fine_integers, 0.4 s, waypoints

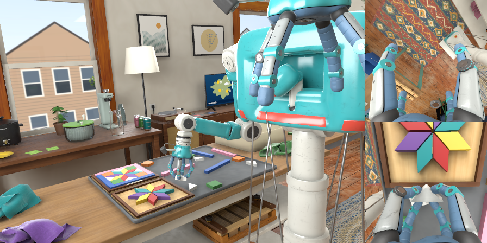R 196 -407 65, 19 -1 -98, -73 -67 -13, 26, tips 0 -21 123, 21 0 123, 0 19 122, -19 0 122. L 498 292 448, 1 1 -100, -1 -100 -1, 126, tips 0 73 123, 73 0 123, 0 -73 123, -73 0 123. Base. Camera 804 466 479, -58 -79 -18, -80 60 -7
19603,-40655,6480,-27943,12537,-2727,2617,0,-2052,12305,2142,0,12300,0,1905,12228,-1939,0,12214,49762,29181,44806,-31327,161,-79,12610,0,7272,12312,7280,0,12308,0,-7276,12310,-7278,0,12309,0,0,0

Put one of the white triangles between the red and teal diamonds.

24202,-42138,5366,-27771,12341,-3444,1155,0,-1093,11871,742,-200,11700,200,907,11830,-1143,-200,11821,49744,29157,44808,-31327,153,-83,12610,0,7273,12312,7280,0,12308,0,-7278,12309,-7280,0,12308,4,-1,0
